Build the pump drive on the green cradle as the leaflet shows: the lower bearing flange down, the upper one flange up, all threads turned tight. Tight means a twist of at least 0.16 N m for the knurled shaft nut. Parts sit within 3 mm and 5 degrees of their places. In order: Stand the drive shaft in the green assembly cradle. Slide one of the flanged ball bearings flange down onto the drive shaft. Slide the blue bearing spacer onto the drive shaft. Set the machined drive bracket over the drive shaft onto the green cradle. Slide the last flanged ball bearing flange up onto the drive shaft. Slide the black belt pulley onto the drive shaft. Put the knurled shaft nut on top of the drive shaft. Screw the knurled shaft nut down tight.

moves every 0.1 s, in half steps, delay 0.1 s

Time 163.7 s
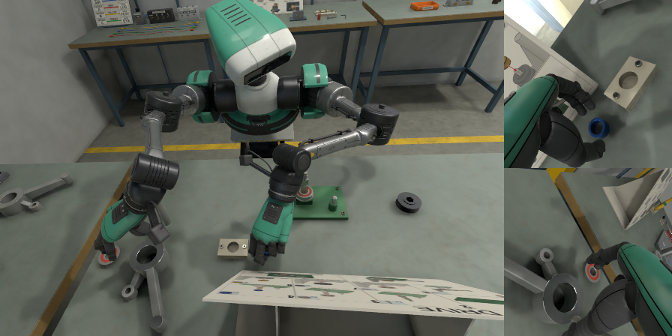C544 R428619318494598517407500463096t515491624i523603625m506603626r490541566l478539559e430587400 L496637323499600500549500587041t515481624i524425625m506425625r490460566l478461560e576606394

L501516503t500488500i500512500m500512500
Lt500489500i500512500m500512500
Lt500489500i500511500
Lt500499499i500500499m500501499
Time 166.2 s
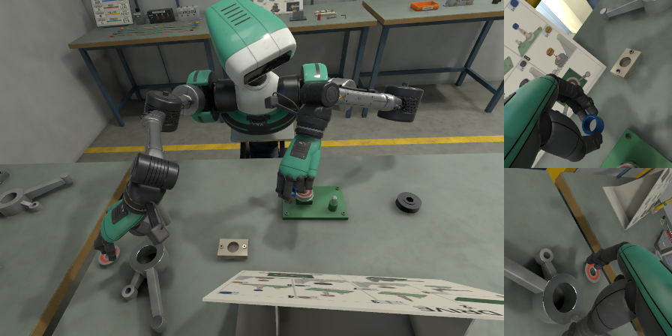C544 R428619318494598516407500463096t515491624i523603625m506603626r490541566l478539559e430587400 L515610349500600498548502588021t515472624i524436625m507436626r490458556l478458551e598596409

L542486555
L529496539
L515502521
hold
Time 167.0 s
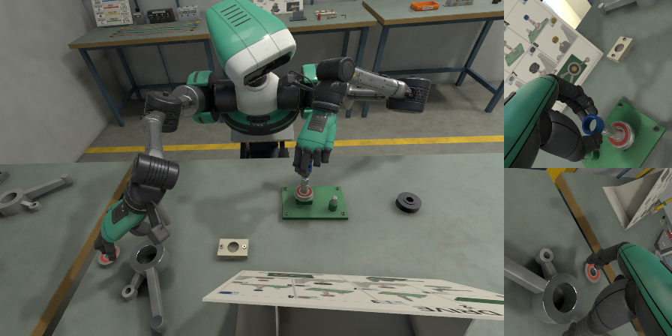C544 R428619318494598516407500463096t515491624i523603625m506603626r490541566l478539559e430587400 L523608359501600499548501588021t515472624i524436625m507436626r490458556l478458551e604597415

L500498500
hold
L500498500
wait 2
L499504502
L499512502
L500520500499500497500
L500524500
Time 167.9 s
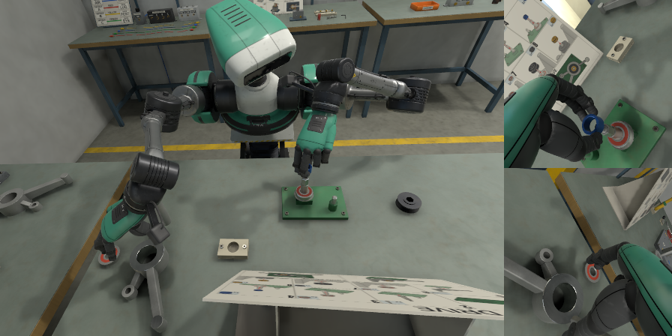C544 R428619318494598516407500463096t515491624i523603625m506603626r490541566l478539559e430587400 L523609359501600499548501588021t515472624i524436625m507436626r490458556l478458551e604598415

L499528502
L501528503
L502530501
L500532500
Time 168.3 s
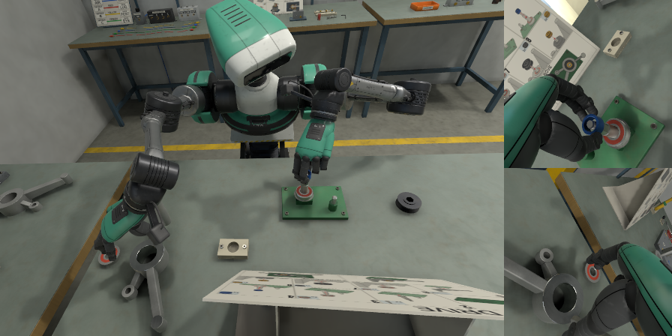C544 R428619318494598517407500463096t515491624i523603625m506603626r490541566l478539559e430587400 L523615360502600498548501588021t515472624i524436625m507436626r490458556l478458551e605601416

L500532500
L500532500
L500534500
L499532502e506506507
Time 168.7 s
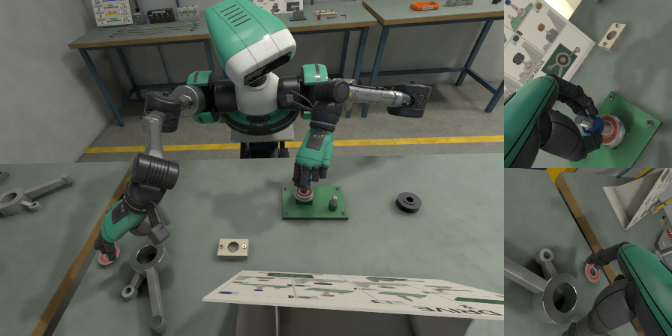C544 R428619318494598516407500463096t515491624i523603625m506603626r490541566l478539559e430587400 L523622359502600498548501588021t515472624i524436625m507436626r490458556l478458551e607603417

L500528500e504502506
L500518500
hold
L500502500
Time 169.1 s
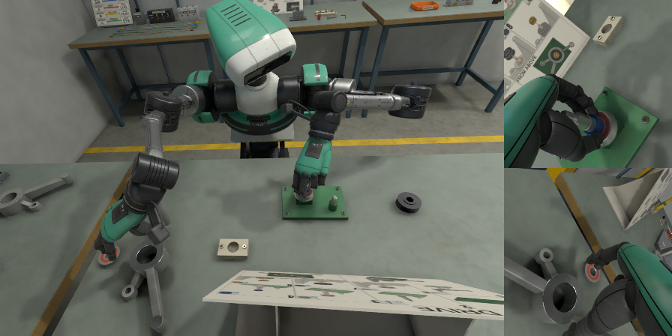C544 R428619318494598516407500463096t515491624i523603625m506603626r490541566l478539559e430587400 L523627359502600498548501588021t515472624i524436625m507437626r490458556l478458551e608604418

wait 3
Lt500494499i500502500m500503499
L500498500t500499500i500501500m500501500
L500496500t500501500i500499500m500499500
L500492500t500501500i500498500m500498500
L499474502t500502500i500497500m500498500
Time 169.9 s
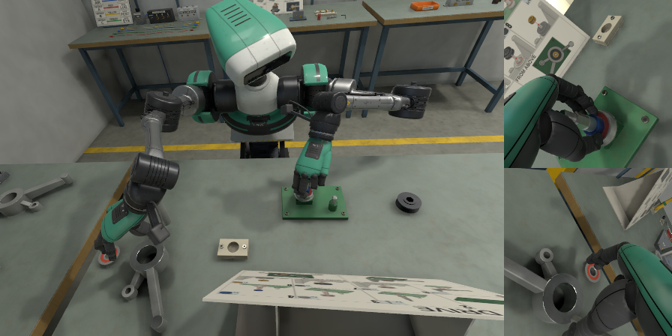C544 R428619318494598517407500463096t515491624i523603625m506603626r490541566l478539559e430587400 L523627359502600499548501588024t515474625i524435625m507435626r490458556l478458551e608604418

L499454502t500502500i500497500m500497500
L499434502t500507500i500493500m500491500r500501504l501502502
L499422502t500506500l501502503
L499426502r500502504l500502506
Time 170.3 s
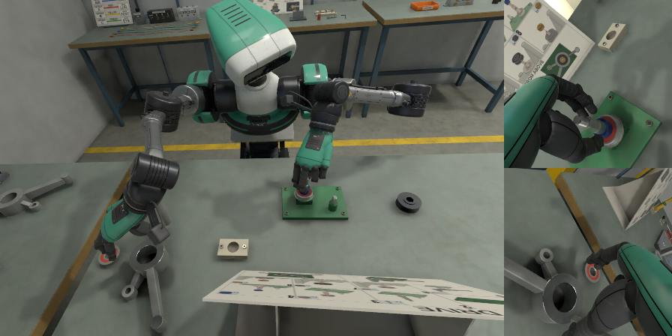C544 R428619318494598516407500463096t515491624i523603625m506603626r490541566l478539559e430587400 L523617359501600498548501588034t515478625i524429625m507429626r490459558l479459552e605600416

L499440502r500501505
L502466501
Lr500499503l501500502
Lr500500502l501500502
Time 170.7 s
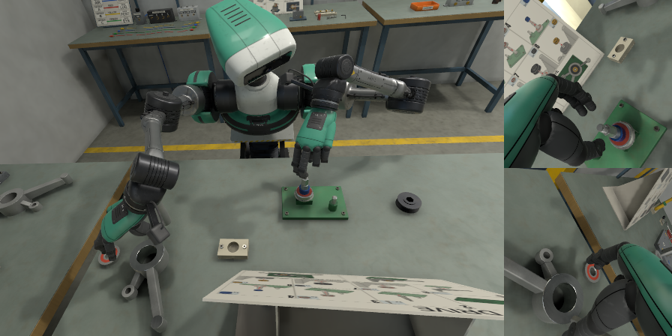C544 R428619318494598516407500463096t515491624i523603625m506603626r490541566l478539559e430587400 L523607360502600498548501588040t515481625i524427625m507425626r490460564l478461558e603597414

L500500500r500500502
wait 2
R499510502 L513502499500496500500t500505500i500494500m499496500
R499522502 L531506498500494500500t500510500i500489500m499490500e518502519
R499540502 L559514495500488500500t500514500i500486500m500486500e531510535
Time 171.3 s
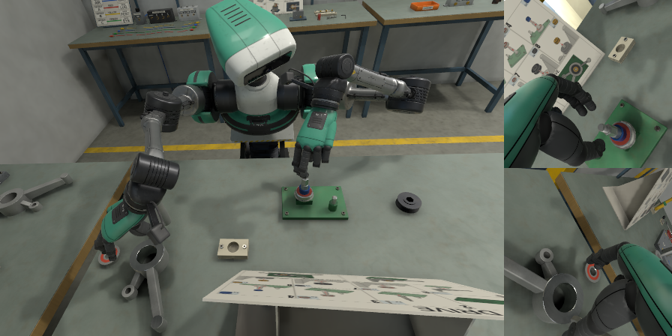C544 R428621318494598516407500463096t515491624i523603625m506603626r490541566l478539559e429587400 L525607359502600498547501588045t515483625i524423625m506423626r490460566l479461559e605598416

R499552502498500499500 L579520492500482500500e539518547
R499560502 L593528490502478501500
R500554500t500504501i500498500m500498500 L598528489502478501500
R500540500t500510501i500493500m500492500 L601530488500478500500
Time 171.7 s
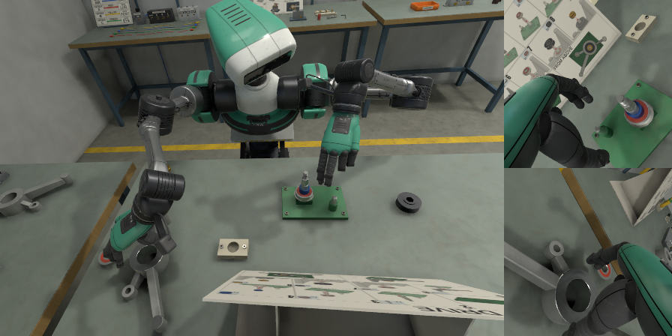C544 R428632318494599516407500463096t515491624i523603625m506603626r490541566l478539559e424590400 L541612357501600499535500594069t515495625i524412625m507411626r490460566l479461559e613602426

R502524501t500506500i501496500m500496500 L600530490500478500500
Rt500503500i501496500m500496500 L600530490500478500500
Rt500502500i500496500m500495500 L600530490500478500500
Rt500504500 L600528490500478500500
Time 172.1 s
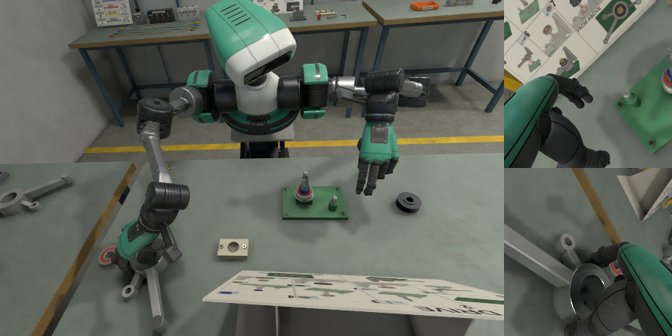C544 R428636318494599516407500463084t515498625i524596626m506597626r490541566l478539559e423592400 L562618355501600499520501598070t515496625i524412625m507411626r490460566l479461559e619607438

Ri500496500m500495500 L600528490500478500500
Rt500503500i500496500m500495500 L595528490500478500500
Rt500504500i500496500m501500500 L586526491500480500500
Rt499499500i500496500m500501500 L568520494500486500500
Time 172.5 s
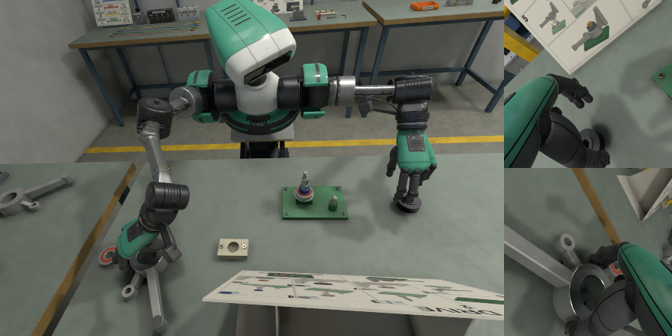C544 R428636318494599516407500463075t516502625i524591626m506592626r490541566l478539559e423592400 L582624353500600500505500600070t515496625i524412625m507411626r490460566l479461559e621610447

Rt500507500m500496499 L545514495500490500500
Rt501525499i499489500m500486498r500500498l501501498 L523506497
R500500500t502541494i499481499m500480497r500500497
Rt502544492i498478499m500479497r500500497l501501497 L499498502
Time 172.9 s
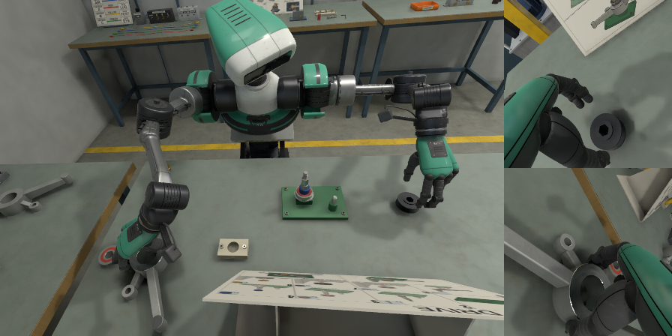C544 R428636318494599516407500463071t516504625i524589625m506591625r490541565l479539558e423592400 L590627352500600500499500600070t515496625i524412625m507411626r490460566l479461559e622610449

Rt502545491i498477498m500477496r500500497
Ri498476498m500476496r500500497l500500498
Rr500500497l500500498
R497500501r500500497l500500498
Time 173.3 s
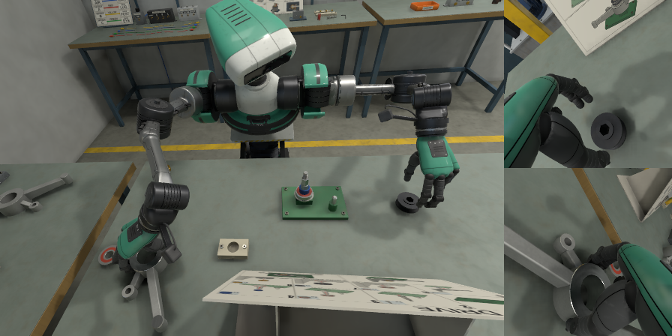C544 R428636318494599516407501463069t516505625i524589625m506591625r490541561l479540555e423592400 L590627352500600500499500600070t515496625i524412625m507411626r490460566l479461559e622610449

hold
Rr500501497l500501498
hold
hold
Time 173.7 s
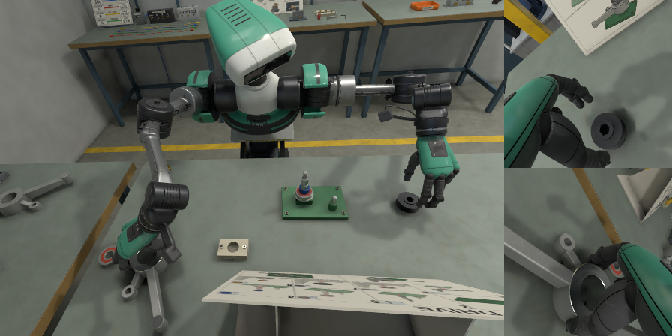C544 R428636318494599516407501463069t516505625i524588625m506591625r490541557l478541552e423592400 L590627352500600500499500600070t515496625i524412625m507411626r490460566l479461559e622610449

R499492502r500501499l500501498
R503482503500498500500
R516462509500492500500 L500498500
R532438516500486500500r499501499
R553420525500478500500
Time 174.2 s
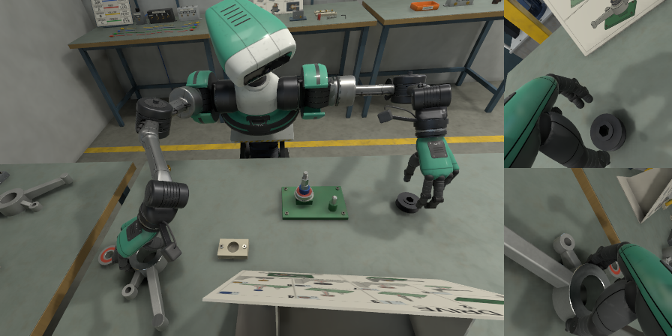C544 R430632319494599516408501460069t516505625i524589625m506591625r490542556l478542551e422588401 L590627351500600500499500600070t515496625i524412625m507411626r490460566l479461559e622610448

R565410530500474500500
R574408531500470500500
R575414534501468498500
R578430535501468498500
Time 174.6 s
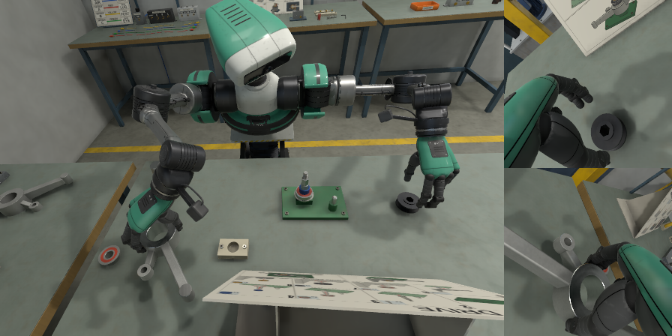C544 R443616324490599514418500443069t516505625i524588625m506590625r490543556l478542550e423580405 L590627351500600500499500600070t515496625i524412625m507411626r490460566l479461559e622610449

R582444537501466498500
R588464539501464498500
R591476541501462498500
R595486542501460498500
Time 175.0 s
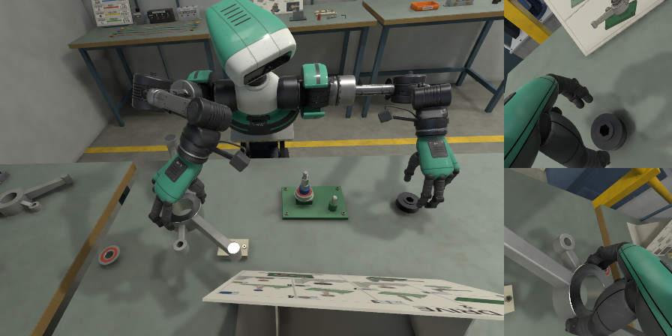C544 R460607332487599511434500425069t516505625i524588625m506590625r490543556l478542550e425575407 L590627351500600500499500600070t515496625i524412625m507411626r490460566l479461559e622610449

R595486542500460500500
R595486542500460500500
R595486542501460498500
R595488542501462498500
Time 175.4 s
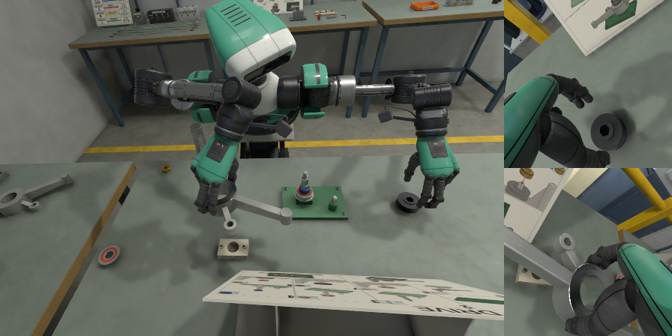C544 R479605340484598507459500409069t516505625i524588625m506590625r490543556l478542550e428573408 L590627351500600500499500600070t515496625i524412625m507411626r490460566l479461559e622610449

R593488542503462499500
R593486542503460499500
R592486544501460498500e533490503
R594486544501460498500e535490504
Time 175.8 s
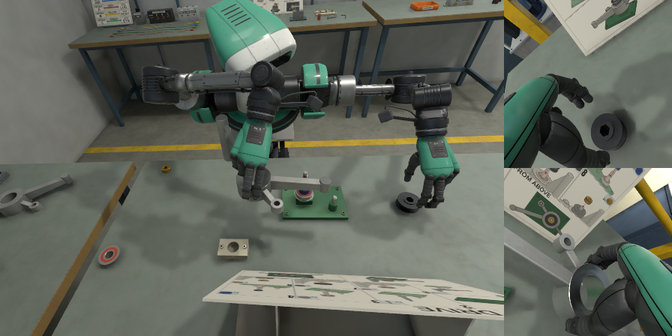C544 R499604349483598503486501401069t516505625i525588625m506590625r490543556l478542550e434571408 L590627351500600500499500600070t515496625i524412625m507411626r490460566l479461559e622610449

R592488544501462498500e538494503
R589494540500464500500
R582500537500466500500
R564502529501472498500
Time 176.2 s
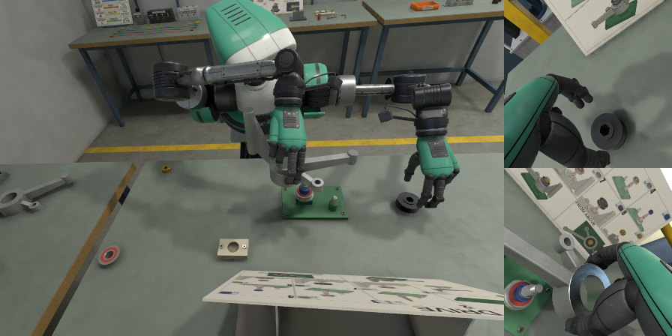C544 R518603357483598498513500401069t516505625i525588625m506590625r490543556l478542550e443571408 L590627352500600500499500600070t515496625i524412625m507411626r490460566l479461559e622610449

R541500522501482498500
R517500511500492500500
R505496504
hold
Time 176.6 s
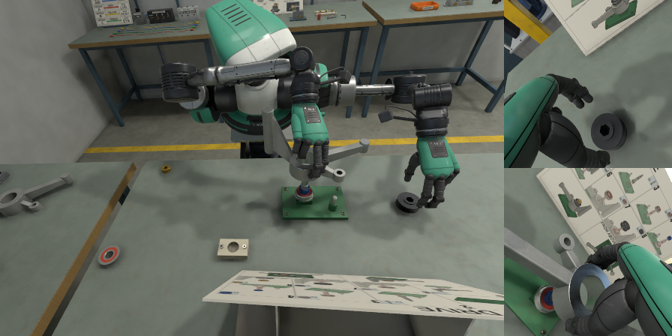C544 R525605361483598496524500403069t516505625i525588625m506590625r490543556l478542550e445571408 L590627352500600500499500600070t515496625i524412625m507411626r490460566l479461559e622610449

R499494502501500498500
hold
hold
R499492502
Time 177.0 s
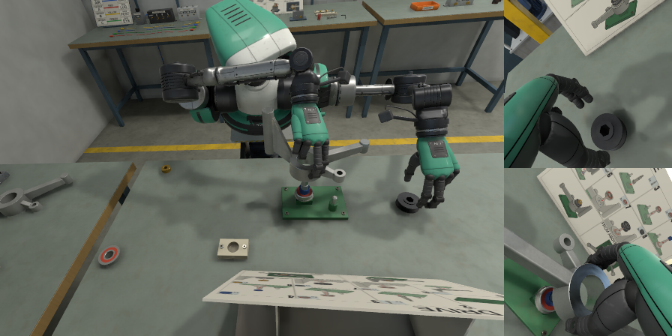C544 R525605360484599496524500403069t516505625i525588625m506590625r490543556l478542550e445571408 L590627351500600500499500600070t515496625i524412625m507411626r490460566l479461559e622610449

hold
R499498502501500503500
R502506501
R502518501501500503500
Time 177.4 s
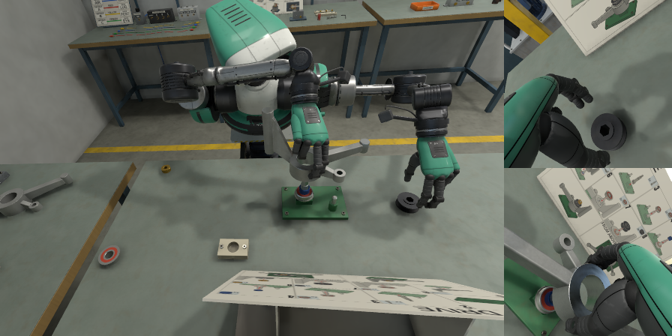C544 R525605360483599496524501403069t516505625i525588625m506590625r490543556l478542550e445572408 L590627352500600500499500600070t515496625i524412625m507411626r490460566l479461559e622610449

R502530501501500503500
R500538500501502503500
R499542502501502503500
R499538502
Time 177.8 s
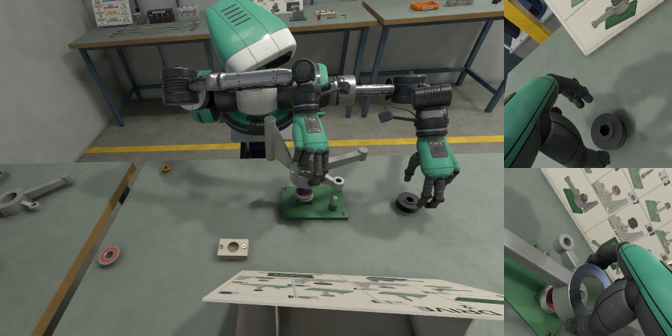C544 R525613360482598497523501403069t516505625i525588625m506590625r490543556l478542550e445574406 L590627351500600500499500600070t515496625i524412625m507411626r490460566l479461559e622610449

R499528502
R499514502
hold
hold
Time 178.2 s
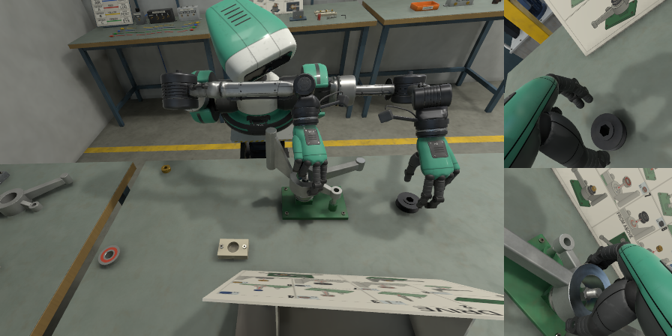C544 R525619360481598497524501403069t516505625i525588625m506590625r490543556l478542550e444576405 L590627351500600500499500600070t515496625i524412625m507411626r490460566l479461559e622610449

hold
hold
hold
R500492504
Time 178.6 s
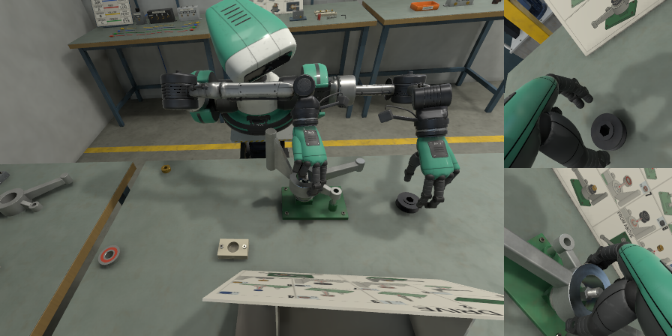C544 R525619360481598497524501403069t516505625i525588625m506590625r490543556l478542550e444576405 L590627352500600500499500600070t515496625i524412625m507411626r490460566l479461559e622610449

hold
Rt501544490i497477498m501477497
hold
hold
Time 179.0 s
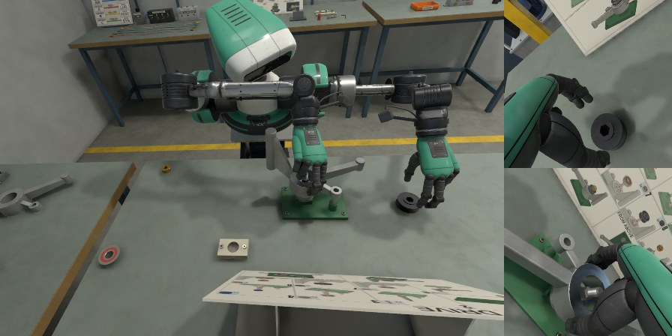C544 R525619360481598497523501403069t516505625i524589625m507591625r490543556l478542550e444576405 L590627352500600500499500600070t515496625i524412625m507411626r490460566l479461559e622610449

R499496502501500498500
R497498501
R497502501500498496500
R498504499
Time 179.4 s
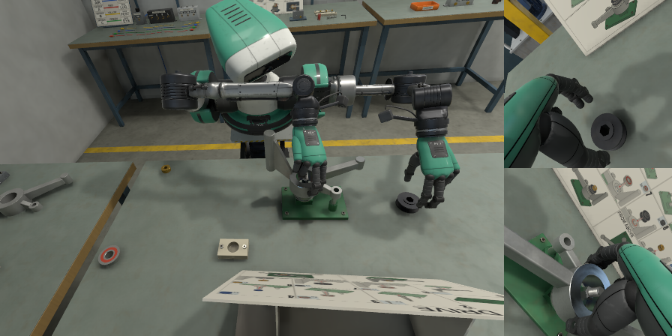C544 R525620360482598497524501403069t516505625i524589625m507591626r490543556l478542550e443576405 L590627352500600500499500600070t515496625i524412625m507411626r490460566l479461559e622610449

R498506499502500496500
R499510502
R499512502500500500500
R499512502
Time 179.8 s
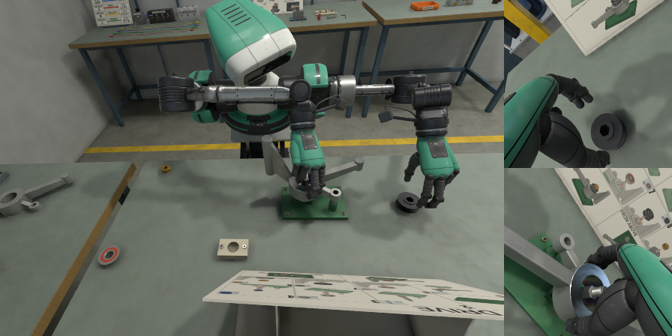C544 R525623360485599497524501403070t516505625i525588625m507591626r490543556l478542550e442578404 L590627351500600500499500600070t515496625i524412625m507411626r490460566l479461559e622610449

R501512503500500504500
R501512503499500506500
R502510501499500508500
R502504501
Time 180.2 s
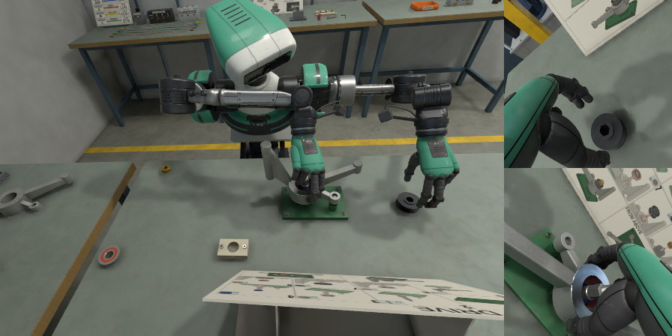C544 R525626360482598496524501403070t515505625i525588625m507591626r490543556l478542550e444578403 L590627352500600500499500600070t515496625i524412625m507411626r490460566l479461559e622610449

R501500503498500504500
hold
hold
R499500502t502534495i497482499m500482497
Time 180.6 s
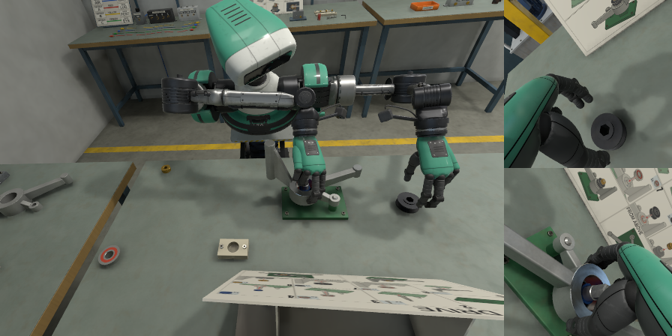C544 R525627360480598495524500403070t515505625i524589625m507591626r490543556l478542550e444578404 L590627352500600500499500600070t515496625i524412625m507411626r490460566l479461559e622610449

R497498501t500512500i499494500m500494500
R497496501t500499500i500501500m500501500
R499492502t500499500i500501500m500501500
R499474502t499499500i500502500m500502500
R499454502t499499500i500502500m500502500
R500432500t499495499i500505500m500505500r500499501l500499501
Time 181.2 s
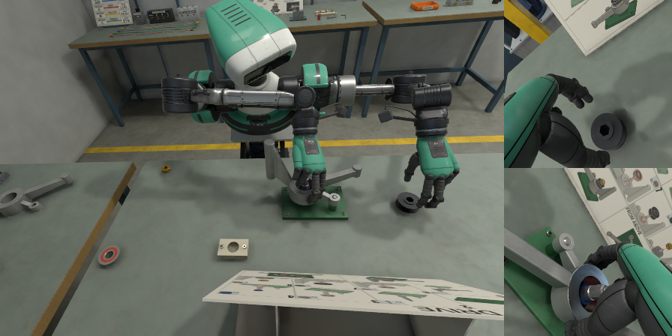C544 R525624360480598496524501403076t516501624i525591625m507593626r490543556l478542550e444577404 L590627352500600500499500600070t515496625i524412625m507411626r490460566l479461559e622610449

R502422501t500489499i499510500m500510500r500499502l501497503
R499426502t500488499i499510500m499511500r500498506l500499504
R499442502t500493500i499505500r500499504l501499503
R499466502t500499500i500501500m499502499l501499505
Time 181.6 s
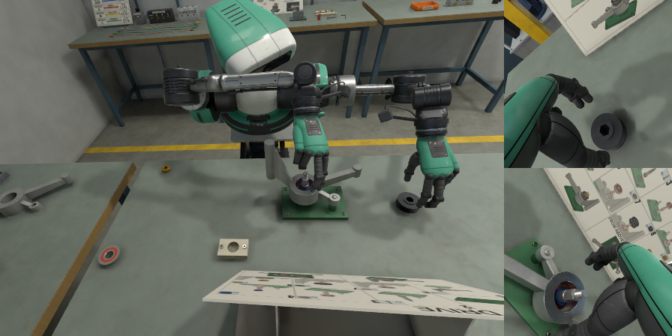C544 R525609360479598496524501403096t515490623i524603625m507604626r490541560l478540554e446572407 L590627352500600500499500600070t515496625i524412625m507411626r490460566l479461559e622610449

Rm500499499r501498503l501499504
R500498500m500498500l500500504
Rr500499503l500500502
R498498499t500505501i500499500m500497500r499501503
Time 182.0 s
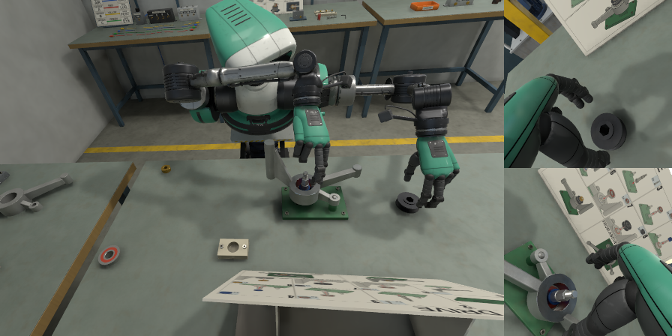C544 R525606360479598496524501403096t515490624i524603625m506604625r491539564l479539559e447572408 L590627352500600500499500600070t515496625i524412625m507411626r490460566l479461559e622610449

R490486498t500511501i500493500m500492500
R480470496501502498500t500514501i500489500m500489500r500501501
R463444491501506498500t500511500i500489500m500488500
R450428485499508497500t500499500i500501500m500499500
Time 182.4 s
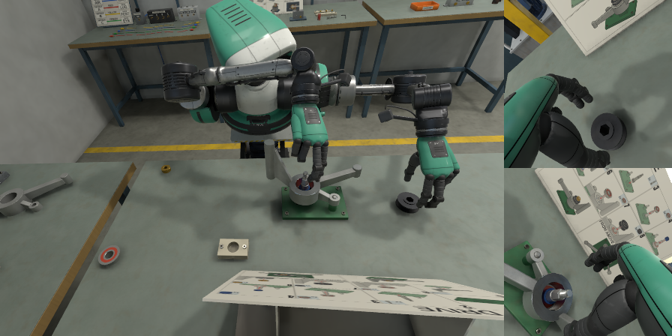C544 R522602359480598496523501403076t515503625i524593626m506594625r490540566l478539559e444570409 L590627352500600500499500600070t515496625i524412625m507411626r490460566l479461559e622610449

R434424481499508497500t500505500i499498500m500497500r500500499l500500499
R422438478502510496500t499502500i500497500m500496500r500500501l501500500
R407466474502512496500t499502500i500497500m500495500r500500501
R400494470500512496500t500500499i500497500l500500501
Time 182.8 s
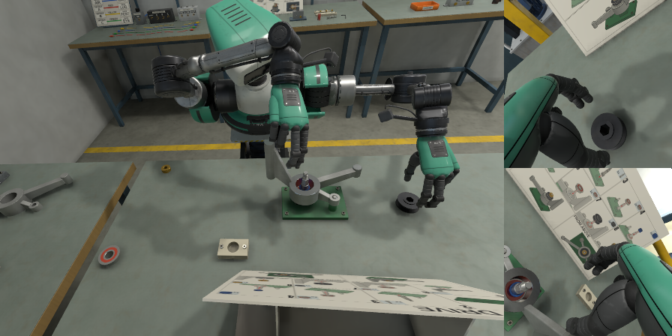C544 R508589355482598498517501401067t515507625i524589626m506589625r490540566l479539559e435568411 L590627352500600500499500600070t515496625i524412625m507411626r490460566l479461559e622610449

R395518471500512496500t500502500i500499500r500500499
R395530471500514496500t500499500i500500499r500501500e416516508
R395538471502514496500t500501500m500499500
R397538471502514496500t500506500i500498500m500496500r500500499l501500499
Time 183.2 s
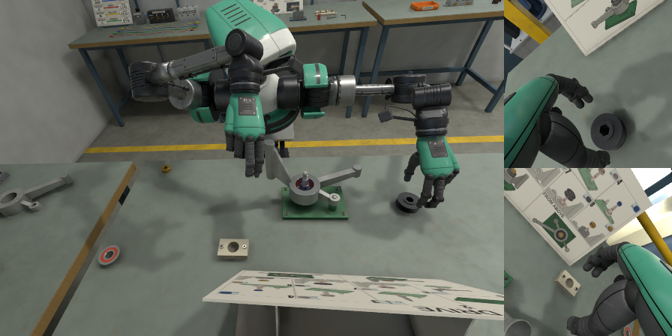C544 R487593349485599499507500400066t515506625i524588625m506587626r490540566l478539560e417571412 L590627352500600500499500600070t515496625i524412625m507411626r490460566l479461559e622610449

R398540470500514496500t500500499m500499500r500499500l501500500
R398538470500514496500t500498500i500499501m500501500
R397540471500512496500r500500501
R397538471500512496500
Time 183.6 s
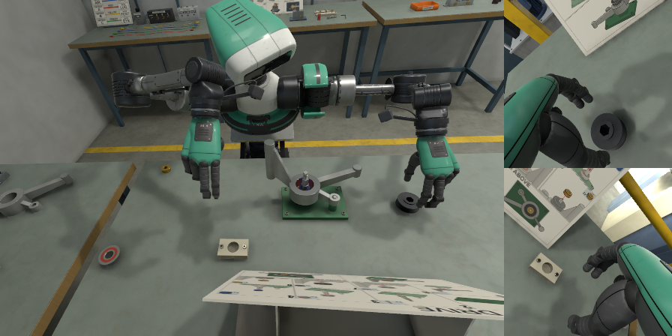C544 R466601342489599500498500400064t515507624i524587626m506586626r490540566l479539560e403579414 L590627352500600500499500600070t515496625i524412625m507411626r490460566l479461559e622610449

R395540471500514496500
R397540471500514496500
R397540471500514496500
R397538471500512496500e458526528
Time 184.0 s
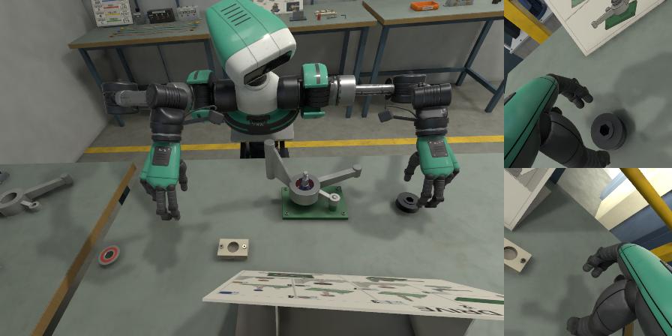C544 R445609336493600501488500401066t515506625i524587626m506587626r490540567l479539560e392586419 L590627352500600500499500600070t515496625i524412625m507411626r490460566l479461559e622610449

R395538471500512496500
R395538471498514495500
R397540471498514495500
R397540471497514497500
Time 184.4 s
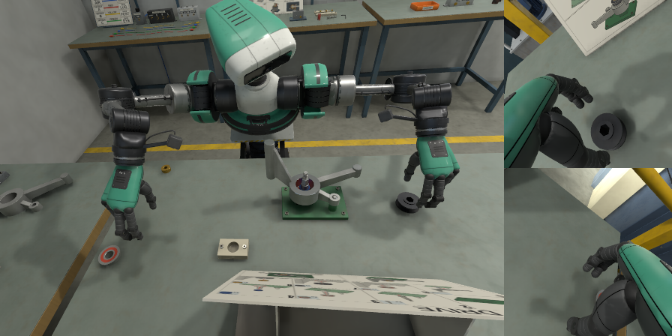C544 R424617329497600501479500402066t515506625i524587626m506587626r490540567l479539560e385592423 L590627352500600500499500600070t515496625i524412625m507411626r490460566l479461559e622610449

R401538473497514497500
R409534474499512497500
R430526481499508497500
R453516487498506499500
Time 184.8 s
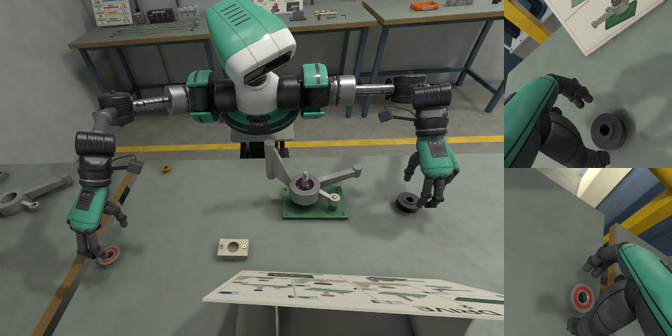C544 R404625324500600501471501404066t515506625i524587626m506587626r490540567l479539560e382596425 L590627352500600500499500600070t515496625i524412625m507411626r490460566l479461559e622610449

R478506495
hold
hold
hold
